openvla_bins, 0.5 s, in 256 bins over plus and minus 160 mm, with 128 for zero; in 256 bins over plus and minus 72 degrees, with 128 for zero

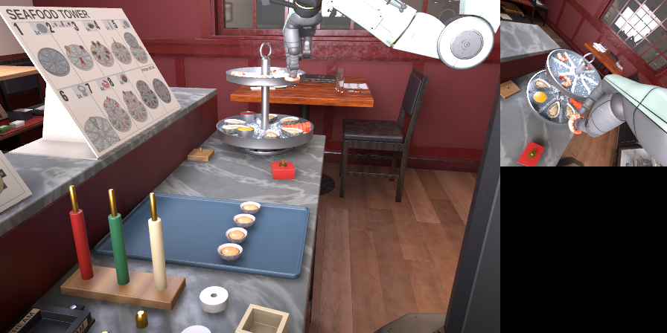R 111 -248 1032, 0 93 37, 0 -37 93, 2, tips 20 40 149, 22 69 150, 8 53 82, -13 50 73. Base. Camera 404, 0 -93 -36

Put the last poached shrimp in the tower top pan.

144 83 213 128 173 146 0 128 128 128 128 128 128 128 128 128 128 128 128 128 128 128
